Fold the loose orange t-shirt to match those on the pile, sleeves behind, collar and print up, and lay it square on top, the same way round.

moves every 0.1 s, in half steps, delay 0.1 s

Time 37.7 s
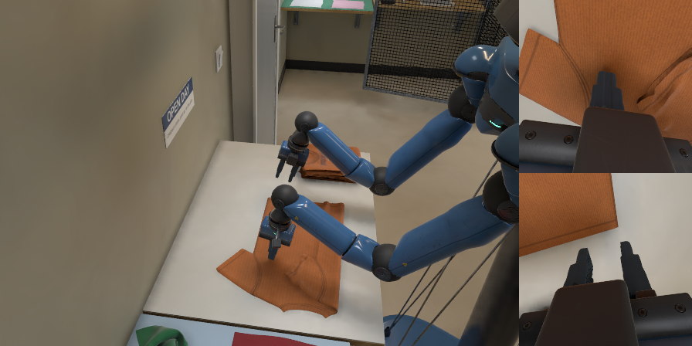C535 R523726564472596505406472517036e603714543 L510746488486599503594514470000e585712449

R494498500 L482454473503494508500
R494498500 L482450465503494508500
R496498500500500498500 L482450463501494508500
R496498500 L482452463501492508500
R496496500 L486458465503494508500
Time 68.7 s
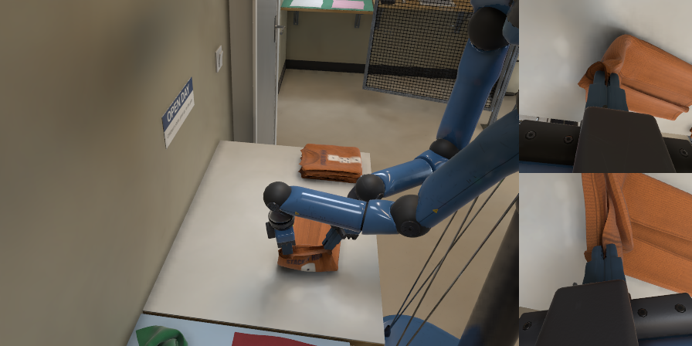C535 R551728480461592503471485595004e640675523 L522728475515597517490484598004e588663438

R503454546506488500500 L506454530506486500500
R505444554508486501500 L508442537508484503500
R505442554508486503500 L510442539508484503500
R505444550508486503500 L508444535508484503500
R503448546510486501500 L506448530508484503500
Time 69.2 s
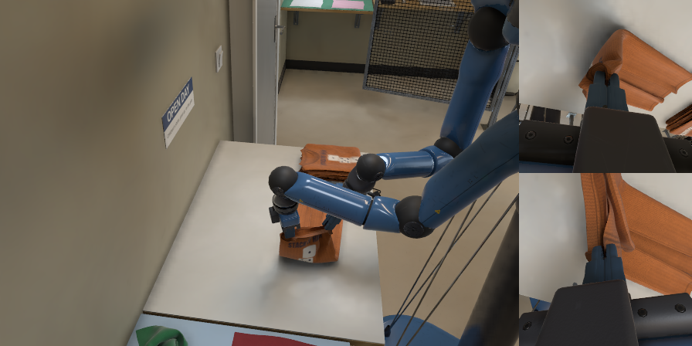C535 R551716491459591503461480590004e645675527 L523716483511597524479479595004e591665439

R499450542510486503500 L506450528508484503500
R497454540510488503500 L506452526508486503500
R499454540510488503500 L504454526510486503500
R499454540512488505500 L504454526510486503500
R498454538512488505500 L506454526510486505500
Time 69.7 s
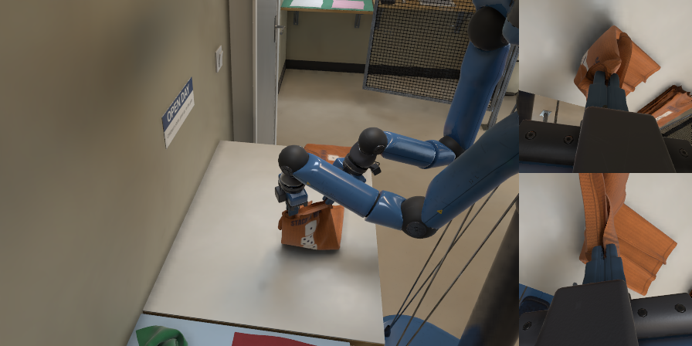C535 R552702503457590505451472582004e647675528 L525702491504595532466471589004e593666440

R498454538512490505500 L504454526510486505500
R498456536512490505500 L502456524512486505500
R496456534512488505500 L502456524512486505500
R494456532510488507500 L503458522510484505500
R492456532510490507500 L503456520510484507500
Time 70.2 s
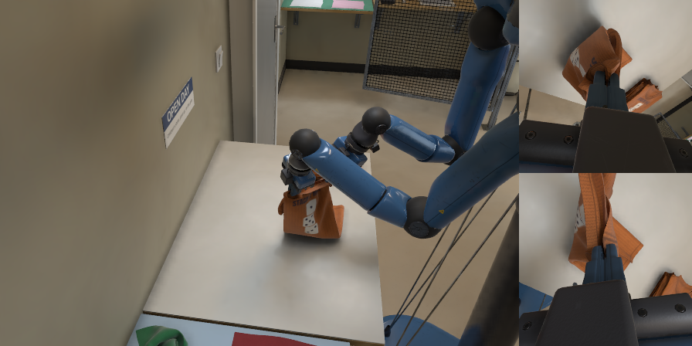C535 R551690513452587509443461573004e647675528 L526689498495591542456461581004e595666441

R494456530512490507500 L503456516510486507500
R494456526512488507500 L501456514510486507500
R491456519510488507500 L499456510510486507500
R489454517510488507500 L500454506510484507500
R489454515510488507500 L498454502510484507500
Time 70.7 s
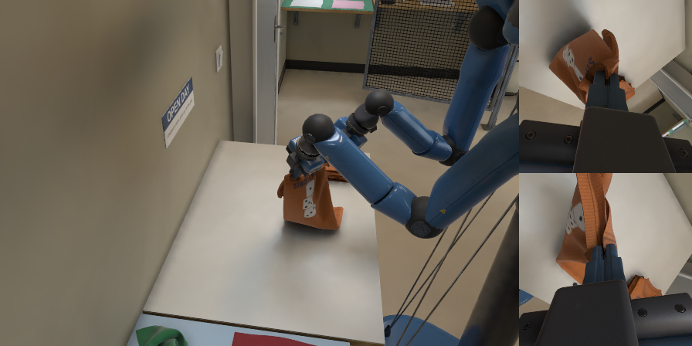C535 R549678521446583511439451562004e644675528 L526677502483586548448451570004e597667441

R487454513507488508500 L498454502510484507500
R485452511507488508500 L498452502510484507500
R485450511507488508500 L498452500510484507500
R485450511507488510500 L496452500510484507500
R483450511507486510500 L496450502510484507500
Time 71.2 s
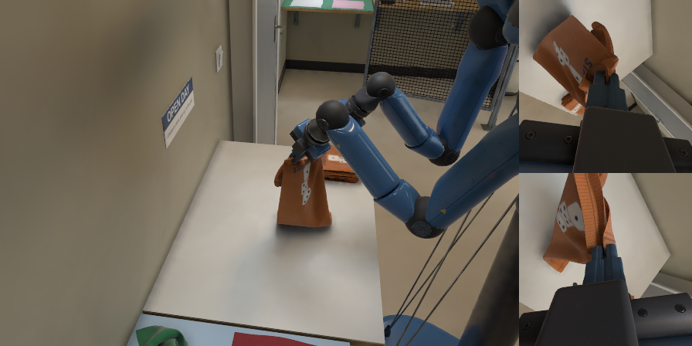C535 R545664525438578511436442551004e638674527 L526664503470580552441442556004e598667441

R481450511507486508500 L496450502507482508500
R481452511505488508500 L496450500507482508500
R481452511505488510500 L496452500508484506500
R481454509505486510500 L496454500508484506500
R483456509503488508500 L494458500506484506500
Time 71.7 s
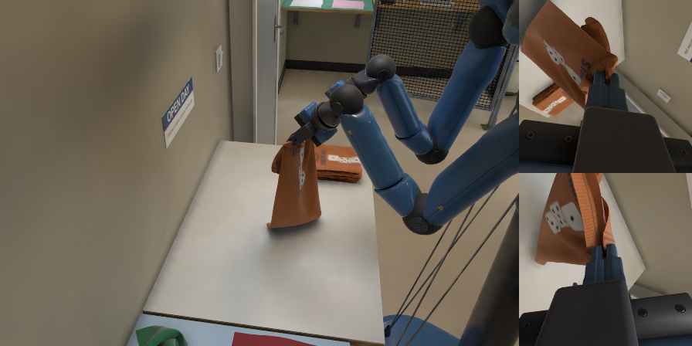C535 R540651528430571507436434539004e629673527 L524651503456573552437434541004e596666444

R484458507503488508500 L494458500506486506500
R482462505504488506500 L496462500506488506500
R484464505502488506500 L496464500504488506500
R484466503502488504500 L494466498502488504500
R482468499502488504500 L494468494502488504500
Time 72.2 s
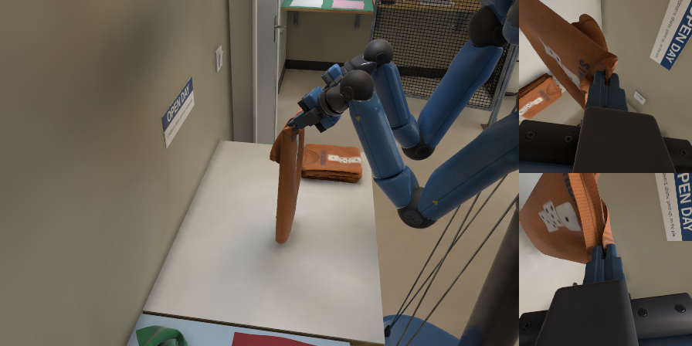C535 R535640530425566500436428529004e619670529 L523640503445568549437428529004e594664448

R480470493502488504500 L493470490502486504500
R481468489502488504500 L491470485500488504500
R479468485502488504500 L491468481500488504500
R479470483502488504500 L489470477502488504500
R479472481500488504500 L489472477502488502500
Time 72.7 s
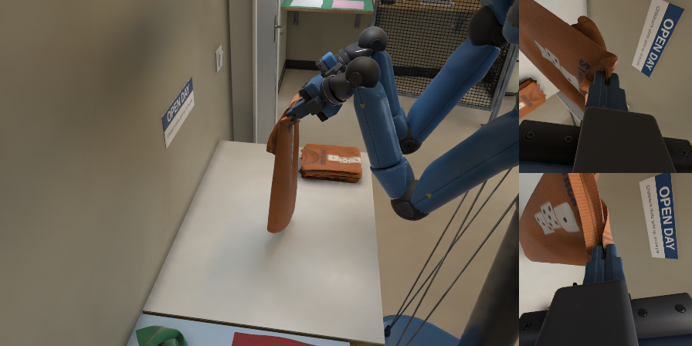C535 R530631527423564492436426520004e609666531 L521631500437565543436426521004e591661451

R479472481500490502500 L491472477500488502500
R481474481502490502500 L491476477500490504500
R483478481502490504500 L491478479500492502500
R487482483500492502500 L493482482500492502500
R489484485500494502500 L495484484500494502500
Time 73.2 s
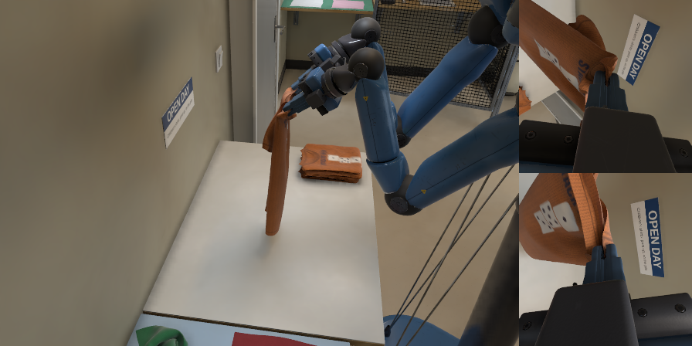C535 R524624522423562485436424513004e601661530 L518624494432564537436424514004e587659452

R493490488500496502500 L495488488500496502500
R495492492 L497492492
L500496496500498500500
hold
hold
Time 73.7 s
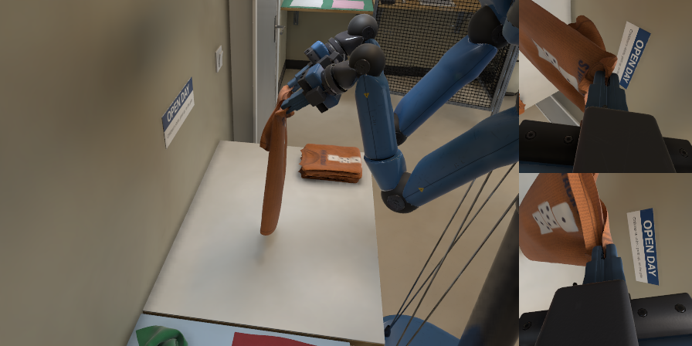C535 R522622519423561483437424512004e598659529 L517622491430563534437423512004e585658453

hold
hold
L500500500
hold
hold
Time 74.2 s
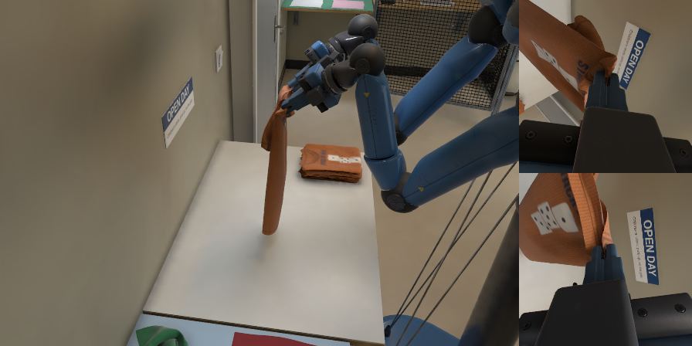C535 R522622520423561483437423512004e598659530 L517622491430563534437423512004e585658453

hold
hold
hold
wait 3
R502490500e500492502 L500490500e500492500
R502476500e500478502 L500476500e500478500
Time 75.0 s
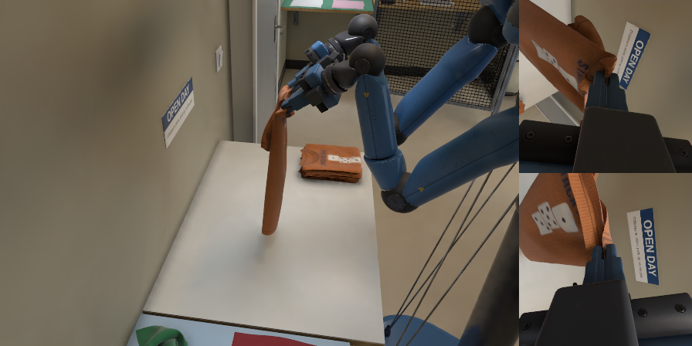C535 R522622520423561483437423512004e598659530 L517622491430563534437423512004e585658453

R500466500e500466500 L502466500e502468498
R502470500e502468500 L502470498e502470498
R502482500e502482500 L502482498e502482498
hold
hold
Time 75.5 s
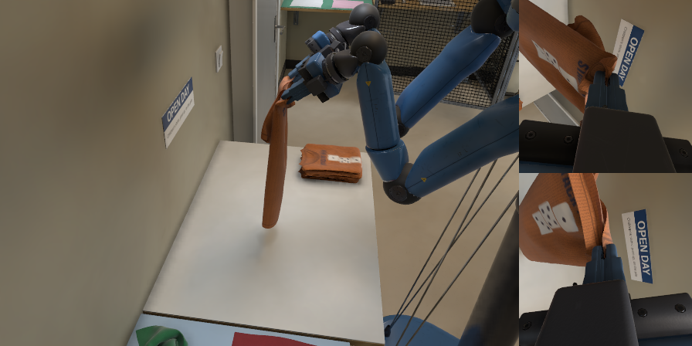C535 R522615520423561483437424512004e598653530 L517615491430563534437423512004e585651453

hold
hold
hold
L502498500
hold
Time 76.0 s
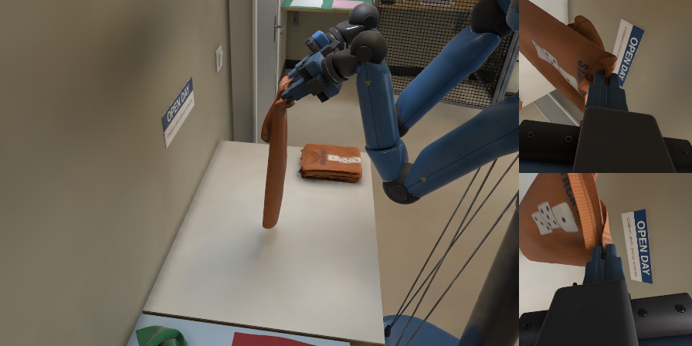C535 R522615520423561483437424512004e598653530 L517615491430563534437423512004e585651453

B500498500
B499494500
B499488500
B498482500
B498477500
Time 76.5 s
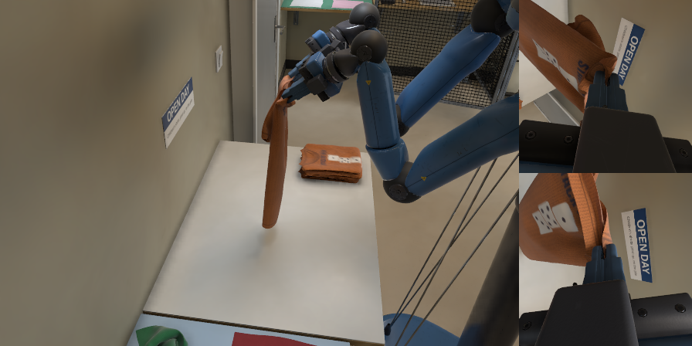C535 R522615521423561483437423511004e599653532 L517615492430563534437423511004e586651455

B497472500
B497466500
B496462500
B496458500
B495455500
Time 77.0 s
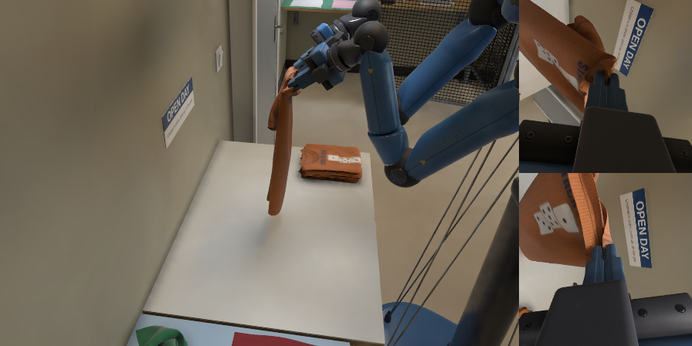C535 R527615538423561483437423512004e603653548 L522615509430563534437423511004e591651472

B495451501
B495449501
B495446500
B494445500
B494444500
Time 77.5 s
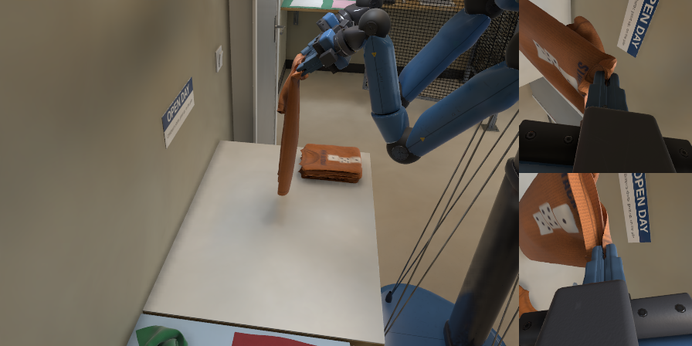C535 R535615565423561483437423512004e611653575 L530615536430563534437423511004e598651498

B495443500
B495443500
B494444500
B494445500
B495446500
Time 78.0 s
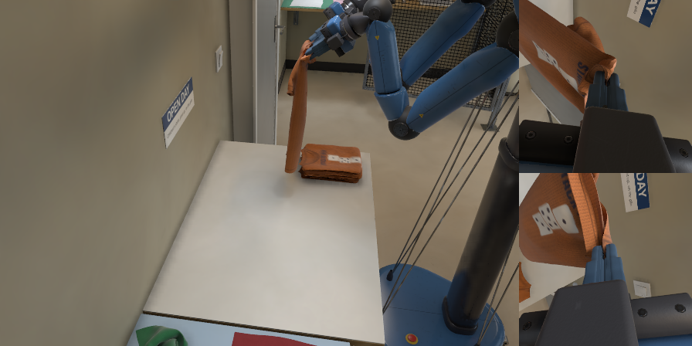C535 R543615595423561483437424512004e620653605 L538615567430563534437423511004e607651528

B495449500
B495452500
B496456500
B496459501
B496463501
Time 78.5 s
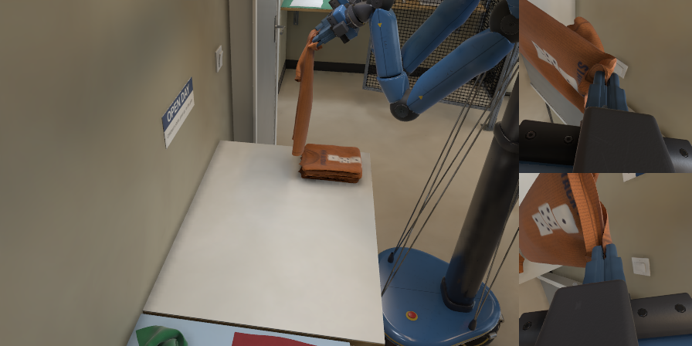C535 R551615623423561483437423512004e627653632 L546615594430563534437423512004e614651555

B497468500
B498473500
B498478500
B498484500
B499490500
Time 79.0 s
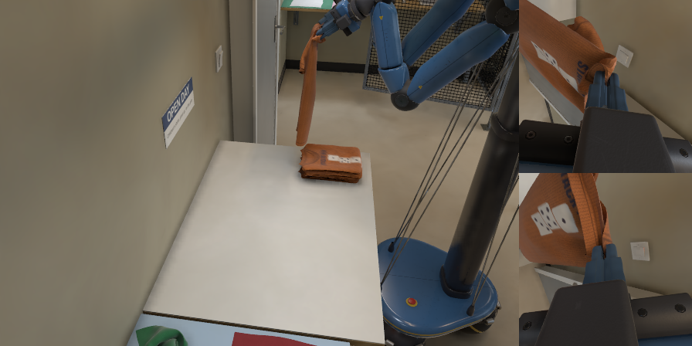C535 R556615639423561482437423512004e632653648 L551615610430563533437423511004e619651571

L500498494502500500500 B499495500
hold
hold
L500500496
hold
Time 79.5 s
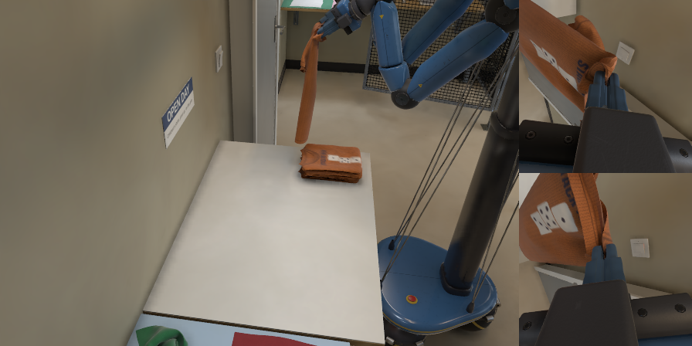C535 R556615641423561483437423511004e633653651 L551615612430563534437423511004e620651574

hold
hold
hold
hold
hold
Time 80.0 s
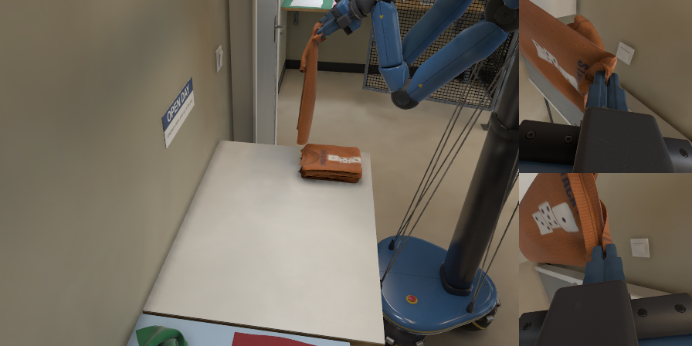C535 R556615641423561482437423512004e633653651 L551615612430563534437423511004e620651574

hold
hold
hold
hold
hold
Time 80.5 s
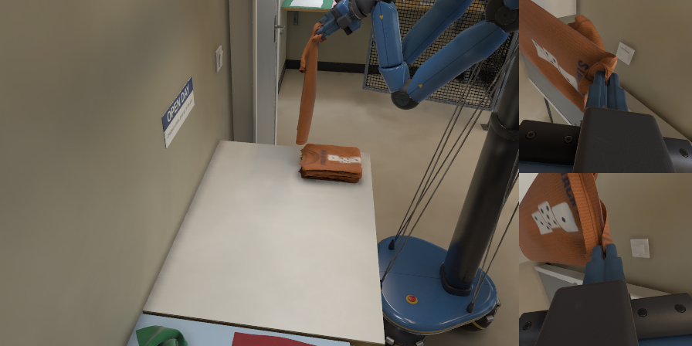C535 R556615641423561483437423511004e633653651 L551615612430563534437423511004e620651574

hold
hold
hold
hold
hold
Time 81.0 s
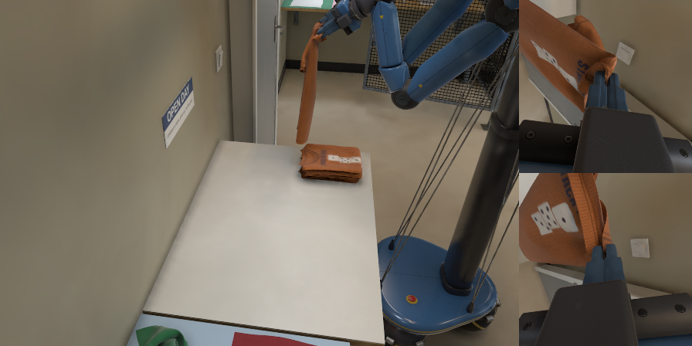C535 R556615641423561483437423511004e633653651 L551615612430563534437423511004e620651574

hold
hold
hold
hold
hold
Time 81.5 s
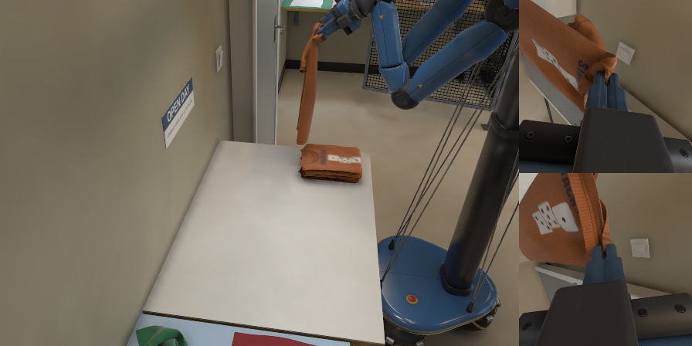C535 R556615641423561483437423511004e633653651 L551615612430563534437423511004e620651574

hold
hold
hold
hold
hold
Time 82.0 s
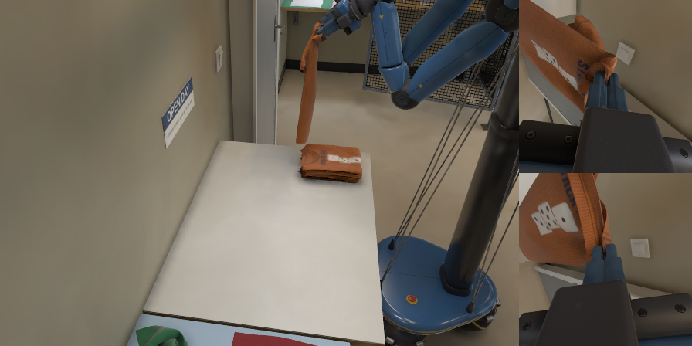C535 R556615641423561483437423511004e633653651 L551615612430563534437423511004e620651574

hold
hold
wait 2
R500502498 L500502498
R498504498 L500504498
R498508496502502498500 L498508496502502498500
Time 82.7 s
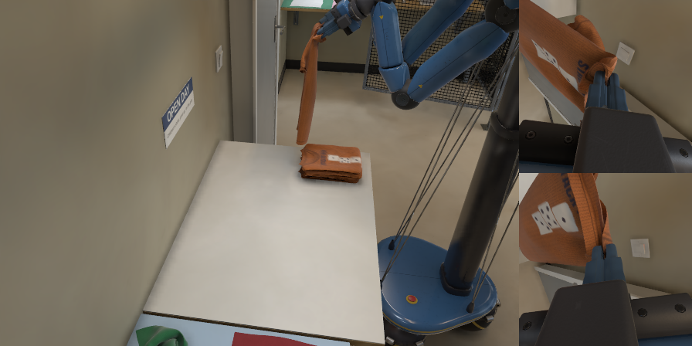C535 R556616641423561483437424511004e633653651 L551615612430563534437423511004e620651574

R496510494502502496500 L496510494502502496500
R495514492502502496500 L497514492502502496500
R495516492502502496500 L495516492502502496500
R495518492502502496500 L495518492502502496500
R493520492502502496500 L495520490504502496500
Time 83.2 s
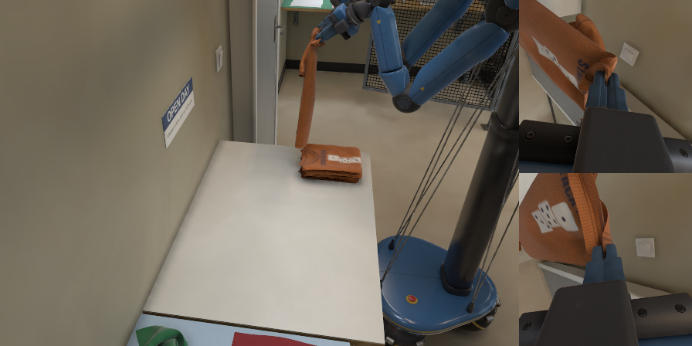C535 R555619639425564485434426511004e634653649 L550619610433564537434425511004e621652571

R493520492502502496500 L495520490504504496500
R493520492504502496500 L495520492502504494500
R495518492504502496500 L495520492502502494500
R495518492502502496500 L495518492504502496500
R494516494502500496500 L497514492
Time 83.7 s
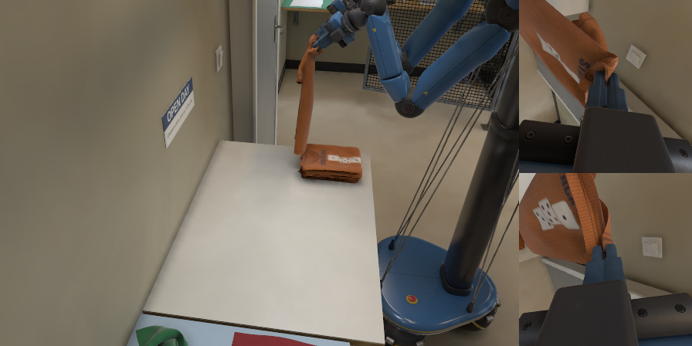C535 R552625637427567488432428511004e635654647 L548625608437566540431428510004e622655566

R496512496502500496500 L498512494502502498500
R498508496 L498508496
R498504498 L498504498500500498500
L500502500
L500500500
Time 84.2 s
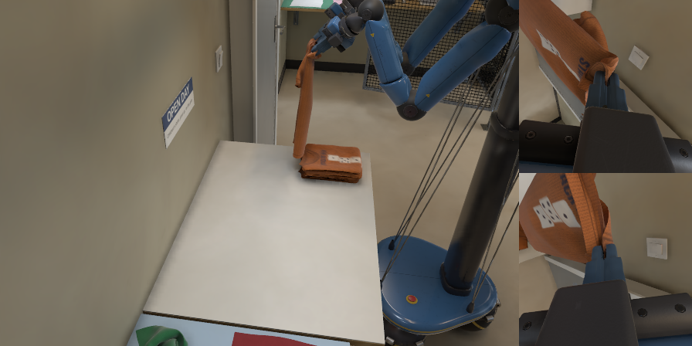C535 R551628635429569489430429510004e636655646 L547628606438567542430429510004e623656564

hold
hold
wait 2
R502498498 L502498498
hold
hold
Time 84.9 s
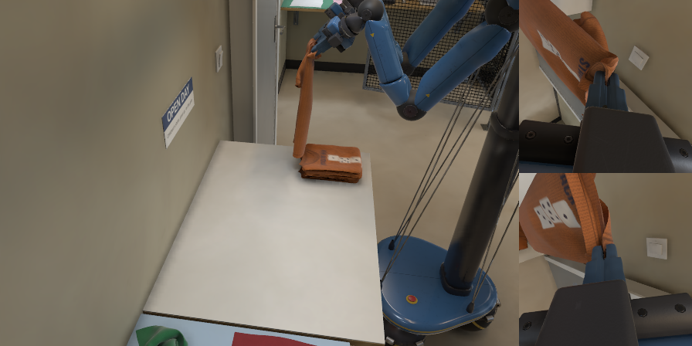C535 R551628635429569489430429510004e636655646 L547628606438567542430429510004e623656564

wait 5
R502502500500502500500 L502502498502500500500
R502508500502502498500 L504506498
R504514498 L506510498502502498500
R506518496502502498500 L506514498
R508518497502502498500 L508518497502502498500
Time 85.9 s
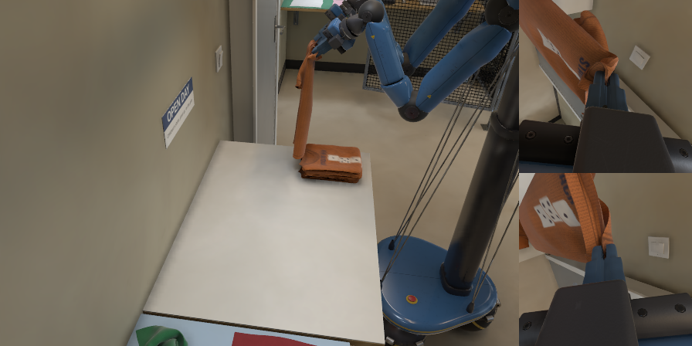C535 R552629635429570490430430510004e637655646 L548629606439567543430430509004e624657563

R510516499502502498500 L510516497502502498500
R512514499502502498500 L512512497502502498500
R516514499502502498500 L516512499502502498500
R520512497502502498500 L520510497502502498500
R524510496502502498500 L524510498502502498500
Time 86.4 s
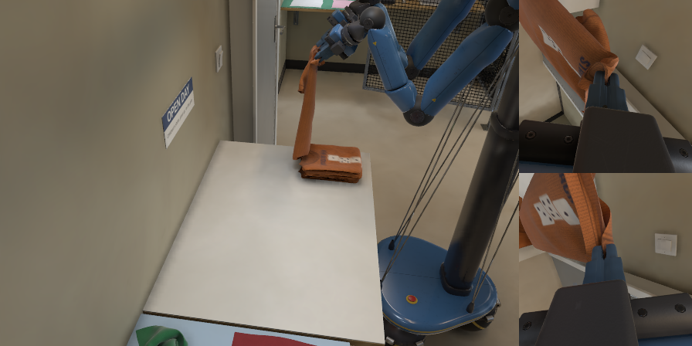C535 R555634635430571493429431511004e641658645 L551633605441567546429431510004e628659560

R528510496502502498500 L528510496502502498500
R532510498502502498500 L530508496502502498500
R532508496502502496500 L532510496
R532510496 L532512496500502498500
R532512496502502498500 L532512496502502496500
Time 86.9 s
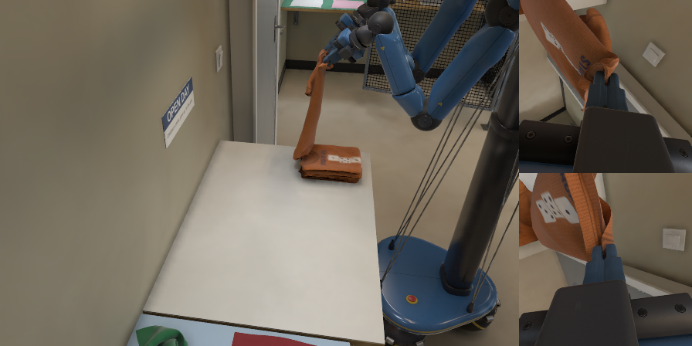C535 R562637633431573496427432511004e647660644 L558636604443567548428432509004e634662558

R530514496502502498500 L532512498502502496500
R530516496502502496500 L530514496502504496500
R530518498502502496500 L530518496502504496500
R530520496504502494500 L530520496502502496500
R530522496504502494500 L532522498502502496500
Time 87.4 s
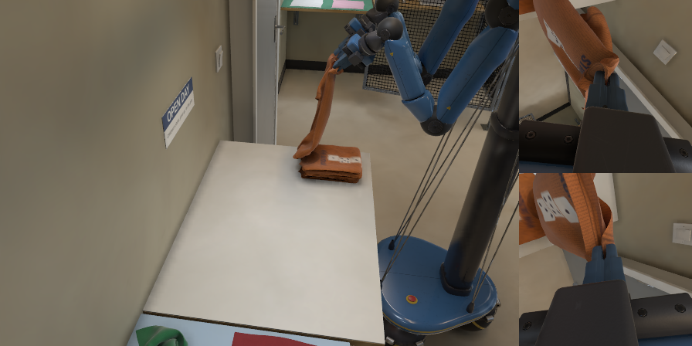C535 R571641632433574498426434511004e654663644 L567640603447568550426434510004e642665555

R532522496502502494500 L532522496502502494500
R532522496502504494500 L530524496502502494500
R530524496502502494500 L530524496502502494500
R528524498500500494500 L530522496500502494500
R530524496498500494500 L530524496500502494500
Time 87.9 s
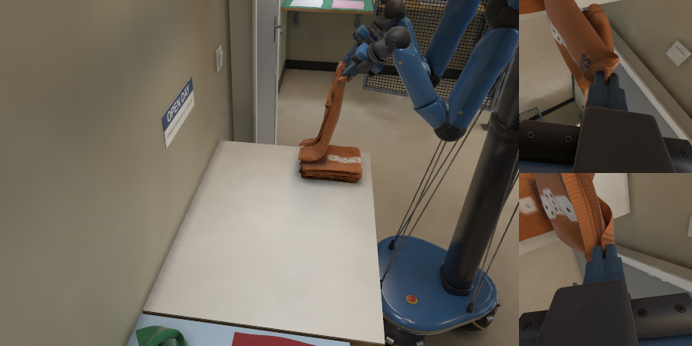C535 R580648631437578502423437511004e662666644 L576647602451569553423437510004e652667550

R532526496498500494500 L532526498500500494500
R534528496500500494500 L534528496498500494500
R536528496501500492500 L534528496498500494500
R534526496499500492500 L532526496498500494500
R528522498498500494500 L530522496498500494500
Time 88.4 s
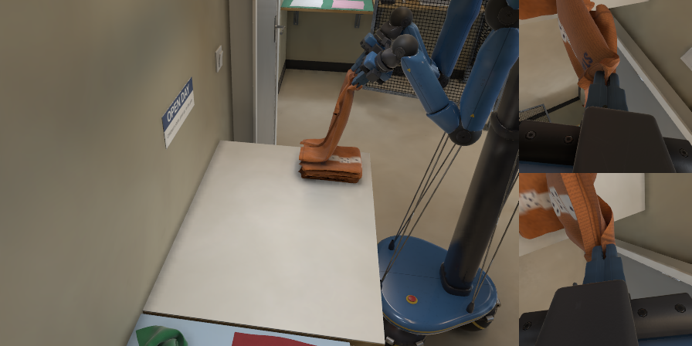C535 R589655630442581501419442511004e672668647 L584655601455572553419442511004e662668546

R520518499500500496500 L522516497500500494500
R512512499500500496500 L512512499500500496500
R506506498
L502502500
hold
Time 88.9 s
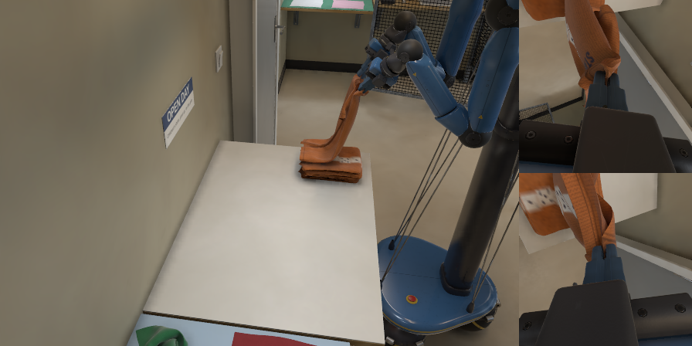C535 R594659629445584501417445512004e677668648 L590659601458574552417445511004e667668543

hold
hold
hold
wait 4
R494494502 L494492500
R486486501500500502500 L486486501500500502500
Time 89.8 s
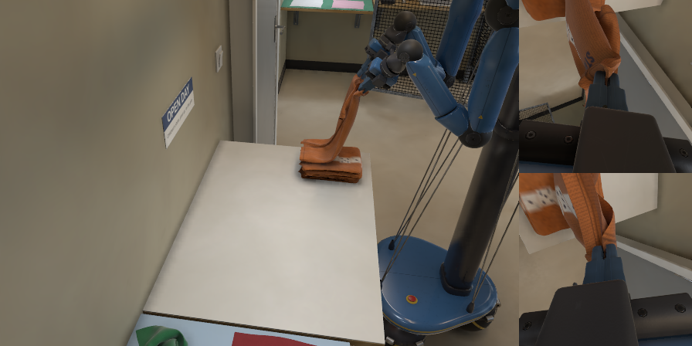C535 R593659630445584501417445512004e677668648 L590659601458574552417445511004e667668543

R476476502500500506500 L476478502502500506500
R466470506502500506500 L466470504501500508500
R460464505501500508500 L460462505501500508500
R456462505501500508500 L456460505501500508500
R455462507501500508500 L456460505499500508500
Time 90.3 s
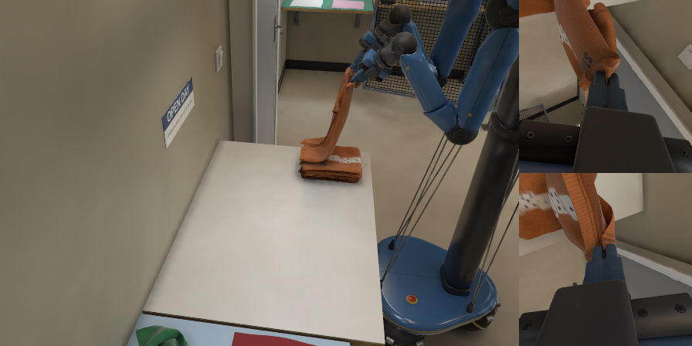C535 R585652631440580501420441511004e669667646 L581651602454571553420440511004e658668548

R459462507501500508500 L458462503499500508500
R462466506501500508500 L462464506501500508500
R462470506501500508500 L464466506502498506500
R462470506500500506500 L462466504500498506500
R462468506500500506500 L462468504499500508500
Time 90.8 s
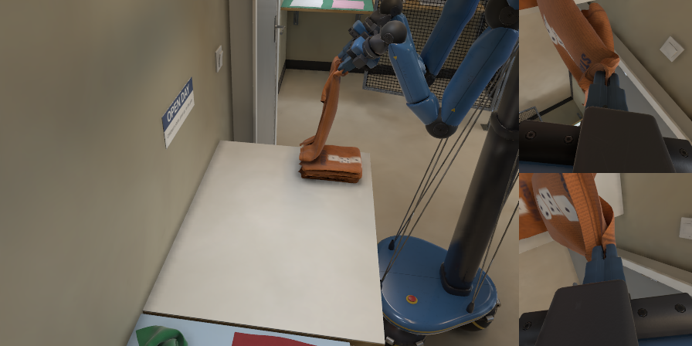C535 R573642632435576502425435511004e656664643 L570641603449568553424435510004e645666553

R462470506499500508500 L462468506499500508500
R464472506500498506500 L464470506500498506500
R468474504502498506500 L468472504500498504500
R472478504 L472476504500498504500
R476480504500500504500 L476478502502500504500
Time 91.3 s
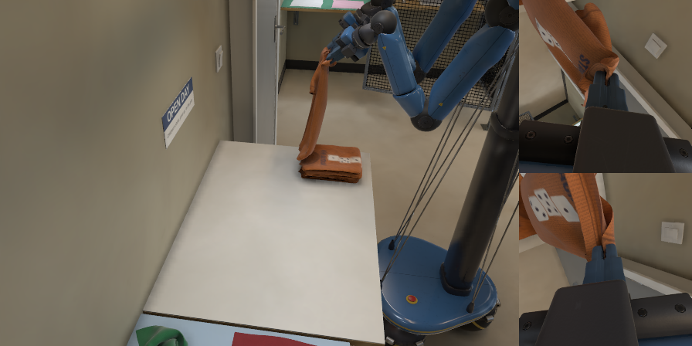C535 R563635634431572501428431510004e646660642 L559633605445565552428431510004e633662557

R478482505500500504500 L478480503502500504500
R478482503500500504500 L478480503500500504500
R478482503502500504500 L478480503500500504500
R480484503 L480484503
R484488503500500502500 L484486501502500502500
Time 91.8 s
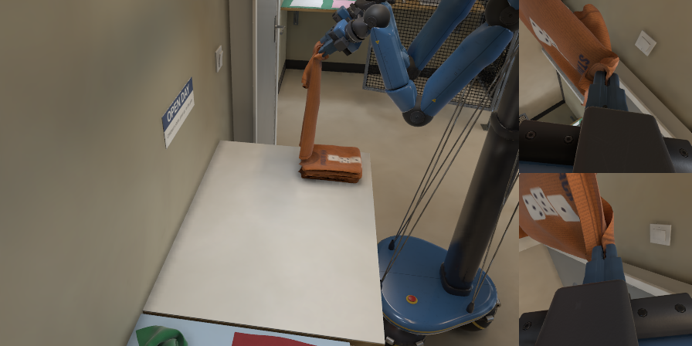C535 R557630635429570501430429510004e640657642 L553628606443563553430429510004e627659559

R490490501 L490490501
R494492502500500502500 L494492502500500502500
hold
hold
hold
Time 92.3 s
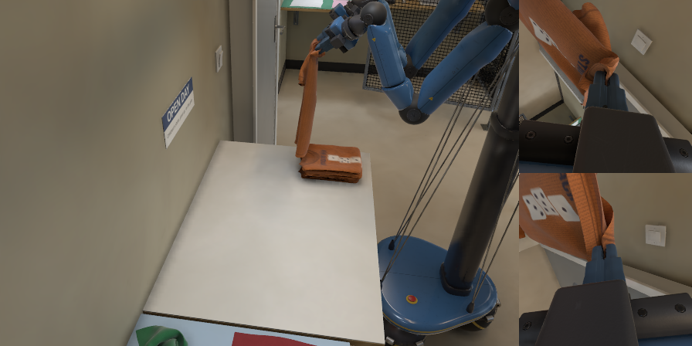C535 R554628635428569501431428510004e638656642 L550626606442562553431428509004e624657560

hold
hold
hold
hold
hold
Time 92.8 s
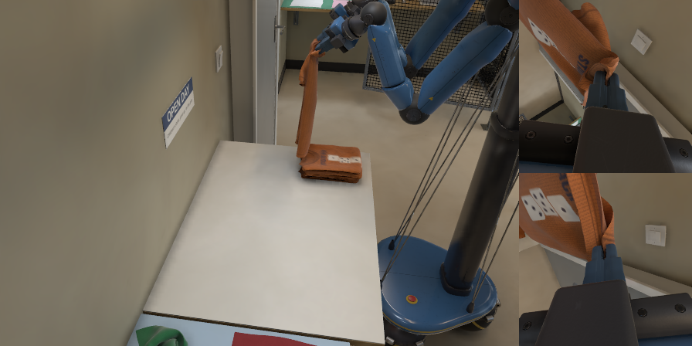C535 R554628635428569501431428510004e638656642 L551626606442562553431428509004e624657560

hold
hold
hold
hold
hold
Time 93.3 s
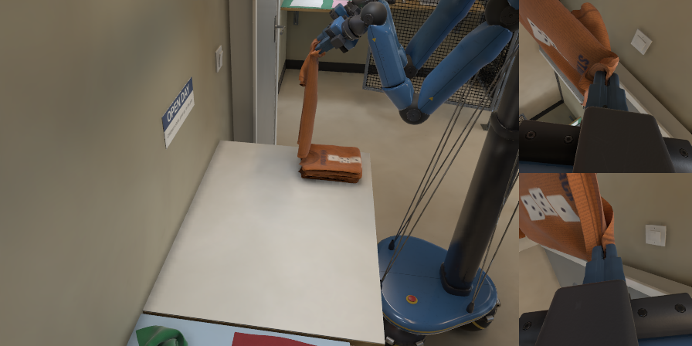C535 R554628635428569501431428510004e638656642 L551626606442562553431428509004e624657560

hold
hold
hold
hold
hold
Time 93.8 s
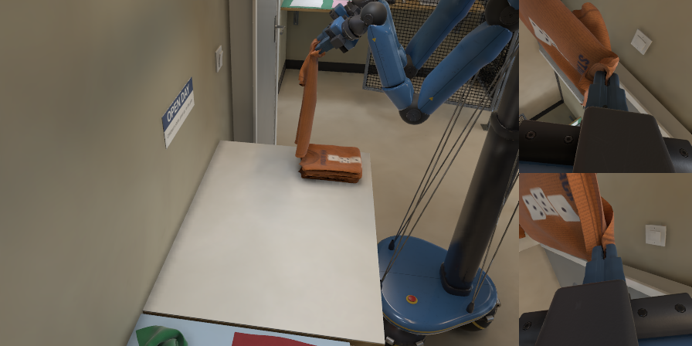C535 R554628635428569501431428510004e638656642 L551626606442562553431428509004e624657560

R500500498 L500500498
R500500496 L500500496
R500500494 L498500494
R499500492 L499500492
R499500490 L499500490
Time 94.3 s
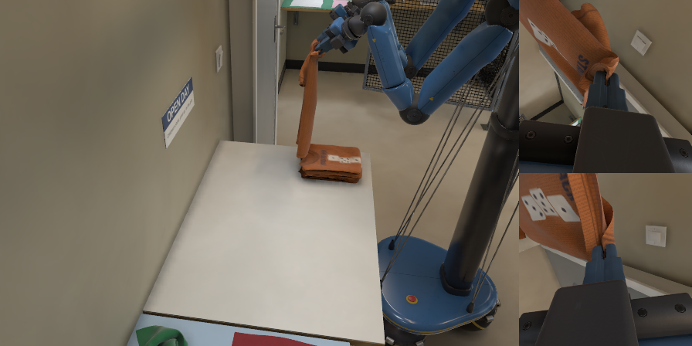C535 R554628634428569501431428510004e638656642 L550626605442562553431428509004e624657560

R499500488 L501500488
R499500488 L499500486
R499500488 L499500486
R499500488 L499500488
R499500488 L499500488
